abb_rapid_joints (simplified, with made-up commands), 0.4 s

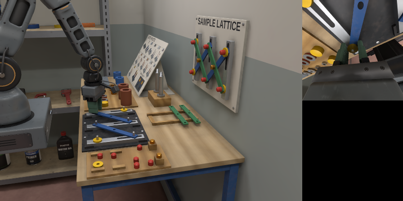R joints -18 20 136 0 24 47, 356 94 41, 0 0 -100, -48 -88 0, 28. Torso joints 476. Base. Camera 298 -921 440, 26 90 -34, 96 -28 0
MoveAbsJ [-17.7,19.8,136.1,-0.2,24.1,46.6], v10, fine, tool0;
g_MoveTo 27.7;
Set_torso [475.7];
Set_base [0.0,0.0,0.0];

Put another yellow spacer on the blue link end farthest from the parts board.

MoveAbsJ [-17.7,20.5,136.1,-0.2,23.3,46.6], v10, fine, tool0;
g_MoveTo 0.0;
